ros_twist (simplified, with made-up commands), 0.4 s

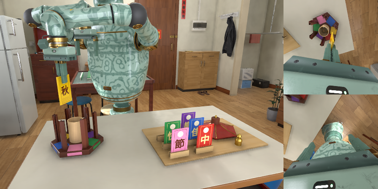R 285 -18 336, 0 0 -100, 0 -100 0, 110. L 569 114 260, -1 0 -100, 9 -100 0, 3. Base. Camera 1059 694 403, -86 -43 -28, -45 89 0

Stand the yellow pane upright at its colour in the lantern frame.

right_twist: {linear: {x: 0.000, y: 0.000, z: 0.000}, angular: {x: 0.00, y: 0.00, z: 0.00}}
right_gripper: {position: 0.110}
left_twist: {linear: {x: 0.020, y: -0.042, z: -0.021}, angular: {x: 0.01, y: 0.00, z: 0.10}}
left_gripper: {position: 0.000}
cmd_vel: {linear: {x: 0.000, y: 0.000}, angular: {z: 0.000}}
